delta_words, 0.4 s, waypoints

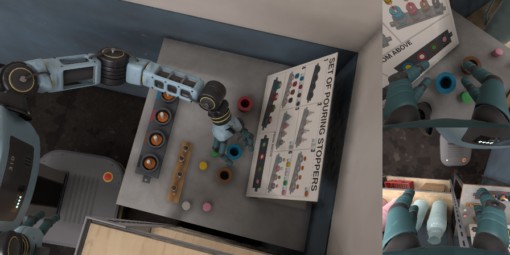R -350 947 -41, 0 100 0, 16 0 99, 112, tips 19 -66 131, 19 66 131, -19 66 131, -19 -66 131. L 135 1221 226, 38 71 -59, -84 -1 -55, 61, tips 19 39 131, 19 -39 131, -19 -39 131, -19 39 131. Base. Camera 1295, -1 97 24, 100 1 0

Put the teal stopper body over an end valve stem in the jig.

R right 0 tipaway 0t500500500i500500500m500500500r500500500 L right 1 down 27 away 1 ccw 1 open 1t500500500i500500500m500500500r500500500 B500500500
